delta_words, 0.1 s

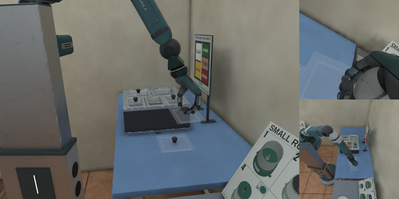R 127 302 819, -26 96 6, 94 26 -23, 17, tips 15 31 124, 24 63 125, 6 63 126. Base. Camera 1326, -1 30 95, 100 4 0

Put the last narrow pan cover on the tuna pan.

R left 50 up 3 away 10 tipaway 0 close 14t501514495i499494498m500492497
